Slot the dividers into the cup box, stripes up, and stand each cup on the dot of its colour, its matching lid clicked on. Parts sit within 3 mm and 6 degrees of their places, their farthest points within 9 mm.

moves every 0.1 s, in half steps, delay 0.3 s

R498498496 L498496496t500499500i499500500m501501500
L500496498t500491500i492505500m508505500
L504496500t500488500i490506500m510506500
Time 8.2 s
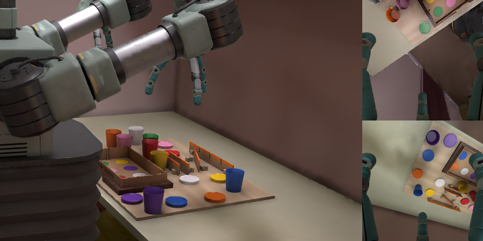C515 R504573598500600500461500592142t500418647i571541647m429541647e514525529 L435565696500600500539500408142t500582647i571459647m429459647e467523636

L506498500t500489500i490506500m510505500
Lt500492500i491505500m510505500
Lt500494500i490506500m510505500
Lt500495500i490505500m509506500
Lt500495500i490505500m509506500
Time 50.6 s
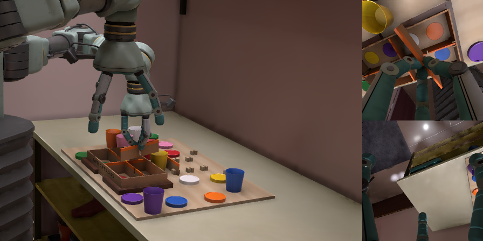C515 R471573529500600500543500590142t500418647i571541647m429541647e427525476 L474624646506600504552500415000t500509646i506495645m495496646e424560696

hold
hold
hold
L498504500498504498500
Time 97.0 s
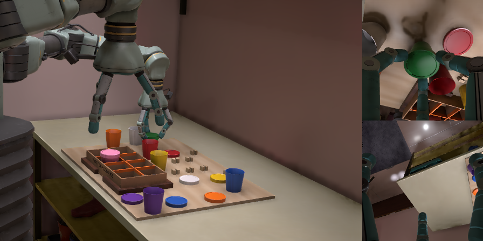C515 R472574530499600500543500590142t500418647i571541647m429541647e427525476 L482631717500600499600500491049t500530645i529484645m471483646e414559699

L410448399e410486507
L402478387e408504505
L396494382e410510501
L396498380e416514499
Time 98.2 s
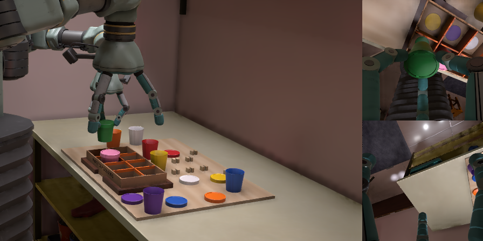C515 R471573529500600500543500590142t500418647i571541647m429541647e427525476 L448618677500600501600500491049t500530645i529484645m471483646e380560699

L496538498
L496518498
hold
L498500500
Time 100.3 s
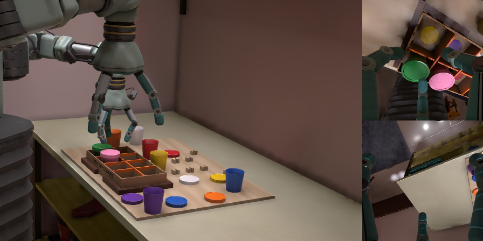C515 R471573529500600500543500590142t500418647i571541647m429541647e427525476 L460627685500600500600500495065t500540646i535480647m464480646e393564700

L629494586502484498500e635498475
L621496580502486498500e633496467
L596502565502488498500
L568510546502492498500
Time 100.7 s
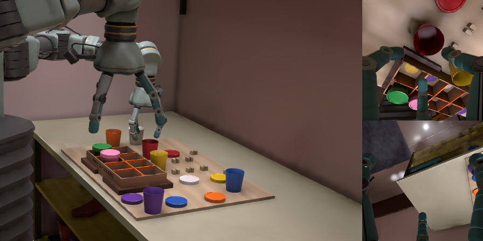C515 R471573529500600500543500590142t500418647i571541647m429541647e427525476 L481628699500600500600500504065t500541646i535480647m465480647e413562699

L537508527
L514504512
hold
hold
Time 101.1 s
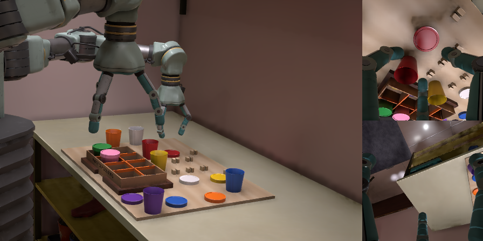C515 R472573529500600500543500590142t500418647i571541647m429541647e427525475 L497629709500600499599500510065t500541646i535480647m465480647e428562694

hold
hold
L498512498
L498528500500498500500
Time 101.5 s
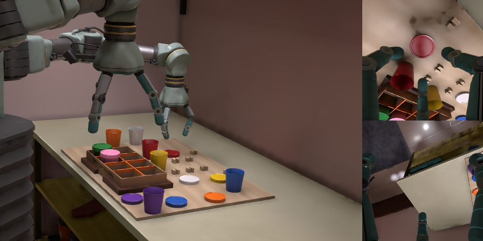C515 R471573529500600500543500590142t500418647i571541647m429541647e427525475 L498629710500600500599500511065t500541646i535480647m465480647e429562694

L498550500
L498566500
L498568500500500500500
L500560498
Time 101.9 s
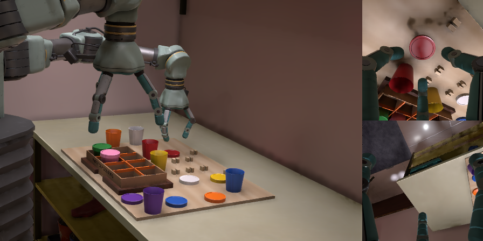C515 R471573529500600500543500590142t500418647i571541647m429541647e427525475 L498633710500600500599500511065t500541646i535480647m465480647e430562694

L498544500
L498528498500500500500t500496501i496502500m504502500
Lt500489501i490506500m510506500
Lt500493499i490506498m510506498
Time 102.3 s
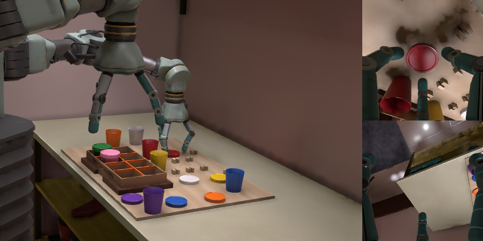C515 R471573529500600500543500590142t500418647i571541647m429541647e427525475 L499644711500600500599500511065t500541646i535480647m465480647e433563692

Lt500483494i477513491m523513491
Lt500474489i467519483m533519483
Lt500473488i466519481m534519481
hold
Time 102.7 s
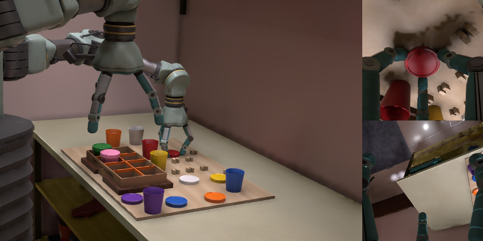C515 R471573529500600500543500590142t500418647i571541647m429541647e427525475 L499645711500600500599500512051t500533646i530484646m470484646e434563692

L498498498t500475489i465519481m535519481
hold
L498490498
L498474498
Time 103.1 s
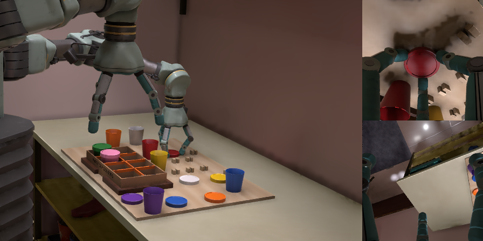C515 R471573529500600500543500590142t500418647i571541647m429541647e427525476 L499646711500600500599500512049t500531645i529483646m471484646e435563692

L498446498
L494412496
L482398491496500502500
L465402481490500504500
L443426472482500509500e458500513
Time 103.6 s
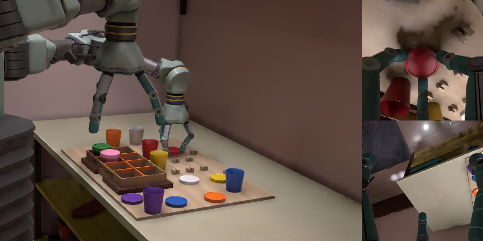C515 R472573530500600500543500590142t500418647i571541647m429541647e427525475 L499640711500600500599500511049t500531645i529483646m471484646e432562693

L423456461474500511500e449508518
L418484457472500511500
L431504462476500511500
L453512474484500507500
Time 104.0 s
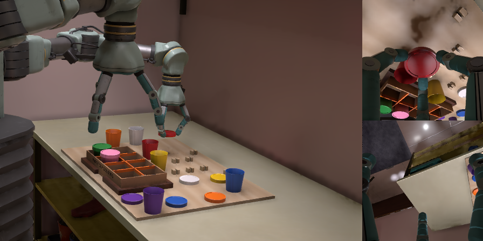C515 R471573529500600500543500590142t500418647i571541647m429541647e427525475 L492627707497600493599504511049t500531645i529483646m471484646e425562696

hold
L488504492
L494498498498500500500
hold
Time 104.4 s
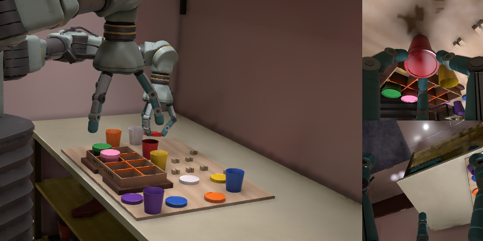C515 R471573530500600500543500590142t500418647i571541647m429541647e427525475 L483628702492598482599510511049t500531645i529483646m471484646e419563697

Lt500476490m536518481
L498498500
L498504500
L498512500
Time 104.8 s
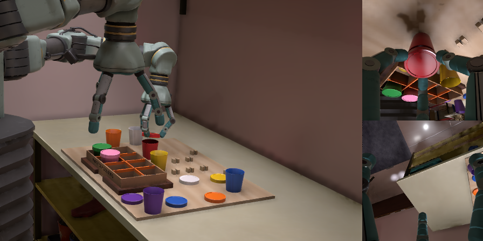C515 R471573529500600500543500590142t500418647i571541647m429541647e427525475 L482628701492598481599510510049t500531645i529484646m471484646e418563698

L498516500
L498514500
L496510496
L494506492
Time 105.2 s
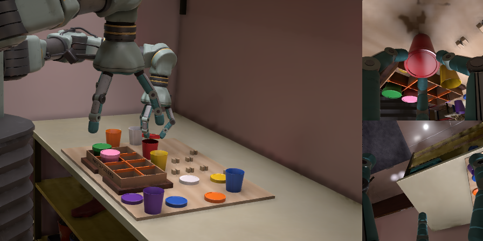C515 R471573529500600500543500590142t500418647i571541647m429541647e427525475 L483630702492598481599510510049t500531645i529484646m471483646e418563698

L494502490
L494500492504500498500
L496500494510500496500
L496500494518500491500i464518481
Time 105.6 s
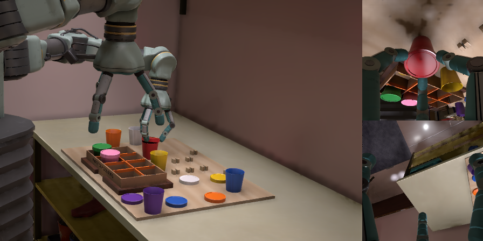C515 R471573529500600500543500590142t500418647i571541647m429541647e427525475 L482632701492598481599510510049t500531645i529484646m471483646e418564698

L496502494524500489500
L496502494526500489500
L496500496522500491500
L498500498516500493500
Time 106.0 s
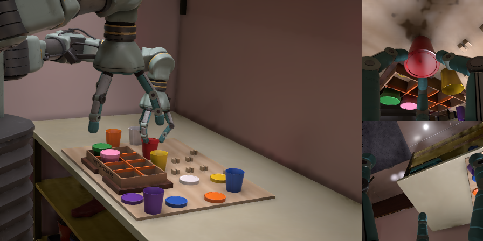C515 R471573529500600500543500590142t500418647i571541647m429541647e427525475 L482633700495599489599506511049t500531645i529484646m471483646e415564698

L498498500510500496500
hold
hold
hold
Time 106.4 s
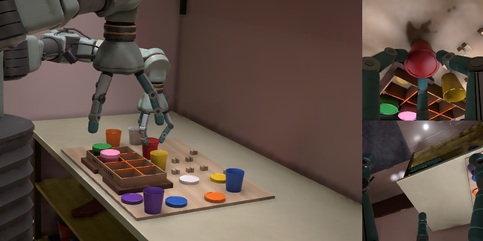C515 R471573529500600500543500590142t500418647i571541647m429541647e427525475 L482633700499600499599501511049t500531645i529484646m471483646e412564699

L496504498
L496512498
L496520498e506514498
L496522500
L496524500
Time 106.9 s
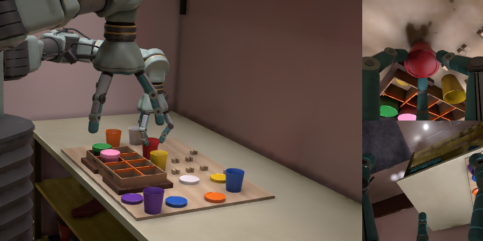C515 R471573529500600500543500590142t500418647i571541647m429541647e427525475 L482634700500600500599500511049t500531645i529484646m471483646e412564699

L496524500t500475489i465520481m534520481
hold
hold
hold
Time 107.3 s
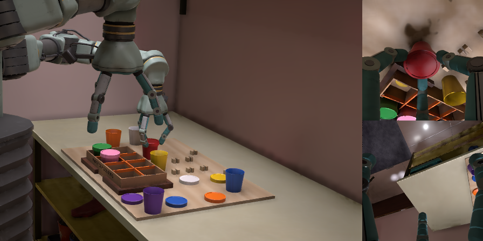C515 R471573529500600500543500590142t500418647i571541647m429541647e427525476 L482635700500600500599500511049t500531645i529484645m472483645e412565699

L496502500
L494478494
L487438474498492500500
L476396447498482500500
L461372407500468498500e474484505
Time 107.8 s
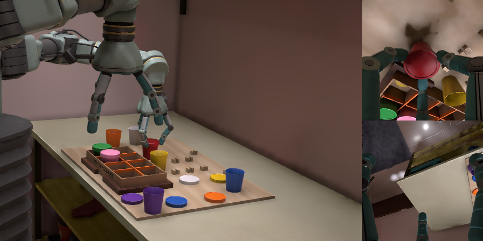C515 R471573529500600500543500590142t500418647i571541647m429541647e427525476 L482634700500600500599500511049t500531645i530484645m472484645e412565699

L446378374500458500500e476490505
L439414354500450500500e490508500
L439452348500446500500
L441482346500446502500
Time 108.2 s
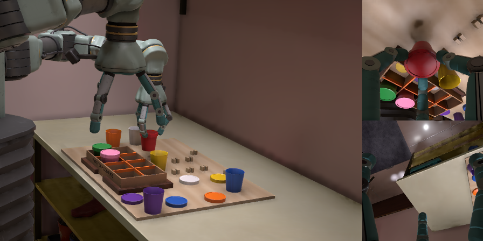C515 R472573530500600500543500590142t500418647i571541647m429541647e427525475 L479620692500600500598500522049t500531645i530484646m471484645e407562700

L441498348500446502500
L445510360498452502500e542522493
L452524382498460500500e546524488
L465554419498472500500
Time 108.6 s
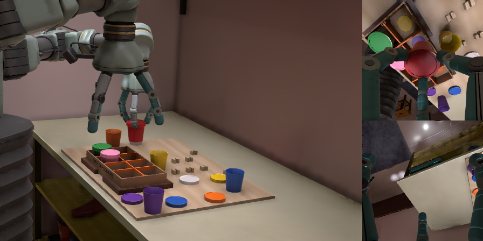C515 R471573529500600500543500590142t500418647i571541647m429541647e427525476 L470612668501600501587499548049t500531645i530484646m471484645e408564699

L478582453
L489594480
L496588492498498500500
L498566498e502512498
